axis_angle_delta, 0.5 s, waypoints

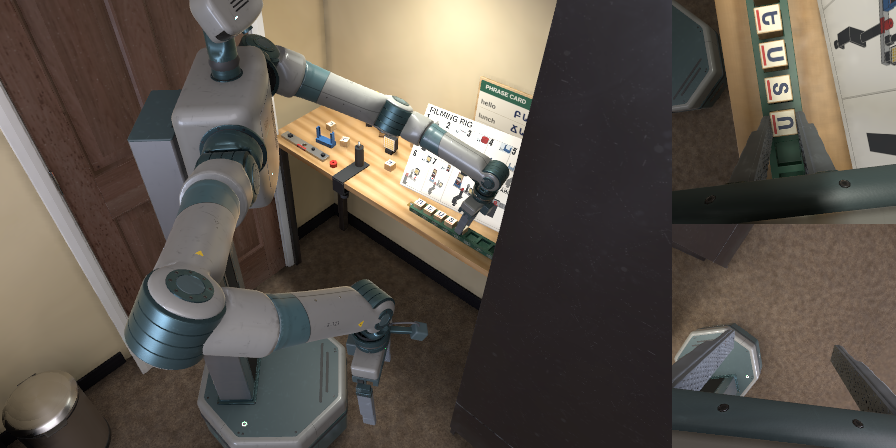R 357 -507 284, 8 -2 -100, -26 -96 0, 128. L 672 181 35, -18 18 -97, 71 71 0, 31. Base. Camera 316 -1027 1249, -3 71 -70, 100 0 -4

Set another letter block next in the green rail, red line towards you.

right position: 0.0 0.0 0.0
left position: 0.0 0.1 -0.1; rotation: 0.03 -0.55 0.83 0.1; gripper: 4.8
base: 0.0 0.0 0.0
